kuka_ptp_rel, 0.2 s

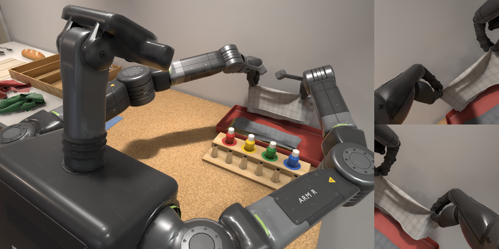R joints 108 32 -80 58 62 -44 27, 816 -227 965, 43 6 -90, 89 12 44, 0, tips 15 37 125, 24 51 126, 7 51 126, -10 43 56, -22 42 51. L joints 111 -4 -83 36 50 -48 45, 818 -43 965, 43 -6 -90, -89 13 -44, 0, tips 15 -33 125, 23 -47 124, 7 -45 124, -10 -43 56, -22 -42 51. Torso joints 140. Base. Camera -103 -303 1380, 71 43 -56, 53 -85 3

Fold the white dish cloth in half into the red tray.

R: PTP_REL {A1 -0.08, A2 0.06, A3 0.08, A4 -0.18, A5 0.16, A6 0.11, A7 -0.33}
L: PTP_REL {A1 -0.08, A2 -0.60, A3 0.12, A4 -0.96, A5 0.05, A6 0.28, A7 -0.34}
